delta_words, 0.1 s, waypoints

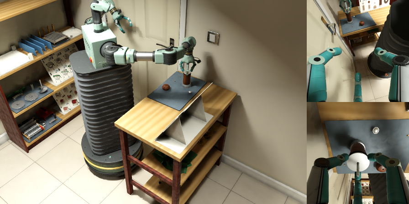R 228 1224 1847, 0 100 -1, -92 0 -40, 52, tips 0 -34 146, 30 18 146, -29 17 146. L -247 1052 2223, 54 64 -55, -50 -29 -82, 90, tips 0 53 147, 46 -26 147, -46 -26 147. Base. Camera 2183, -1 63 77, 100 2 0

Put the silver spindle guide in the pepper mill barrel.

R down 5 tipaway 0 close 14t500509498i487493496m514494496 L near 1 tipaway 0 close 1t500500499i500500500m500500500 B500500500
